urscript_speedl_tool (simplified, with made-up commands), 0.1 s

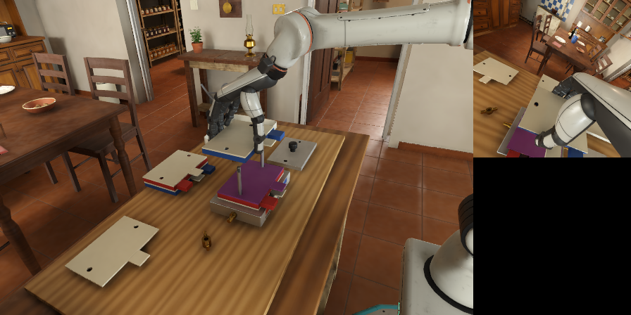R -20 361 677, -7 99 -12, -85 1 53, 114, tips 22 2 177, 30 136 179, 5 138 178, -18 140 172, -40 137 151. Base. Camera 566, -3 52 85, 100 5 0

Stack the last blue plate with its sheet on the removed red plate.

speedl(in_tool([0.012, 0.238, 0.044, 0.00, 0.00, 0.00]), a=5)
rq_move(68)
set_thumb([0.000, 0.000, 0.000])
set_index([0.000, 0.000, 0.000])
set_middle([0.000, 0.000, 0.000])
set_ring([0.000, 0.000, 0.000])
set_little([0.000, 0.000, 0.000])
set_base([0.000, 0.000, 0.00])
